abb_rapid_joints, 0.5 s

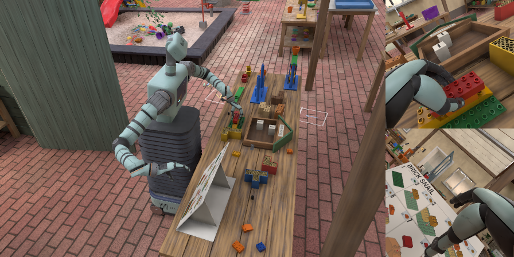R joints -30 53 58 91 151 -78 -43, 296 -600 1003, 57 23 -79, 73 29 61, 81, tips 13 -10 103, 18 89 104, 3 90 105. L joints 14 61 -30 124 51 -54 74, 417 207 800, 0 -41 -91, -100 5 -2, 26, tips 14 -20 104, 20 -59 105, 6 -58 104. Torso joints 224. Base. Camera 694 -1442 1946, -28 75 -59, 95 30 -7
T_ROB_R: MoveAbsJ [-29.7,53.3,58.1,91.4,150.9,-78.0,-42.7], vmax, fine, tool0;
T_ROB_R: g_MoveTo 80.6;
T_ROB_R: Set_thumb [12.6,-10.4,103.3];
T_ROB_R: Set_index [17.8,89.0,104.3];
T_ROB_R: Set_middle [3.4,89.7,105.3];
T_ROB_L: MoveAbsJ [13.9,61.4,-30.5,124.1,50.7,-53.7,74.2], vmax, fine, tool0;
T_ROB_L: g_MoveTo 26.2;
T_ROB_L: Set_thumb [13.9,-19.8,103.8];
T_ROB_L: Set_index [20.1,-58.8,104.7];
T_ROB_L: Set_middle [5.5,-58.5,104.2];
Set_torso [224.2];
Set_base [0.0,0.0,0.0];

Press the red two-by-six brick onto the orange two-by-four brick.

T_ROB_R: Set_thumb [12.6,-10.3,103.3];
T_ROB_L: MoveAbsJ [15.3,64.4,-28.9,127.8,54.3,-57.2,76.8], vmax, fine, tool0;
T_ROB_L: g_MoveTo 34.3;
T_ROB_L: Set_thumb [14.1,-16.0,103.9];
T_ROB_L: Set_index [20.4,-63.2,104.7];
T_ROB_L: Set_middle [5.7,-62.8,104.2];
Set_base [0.1,-0.2,0.0];
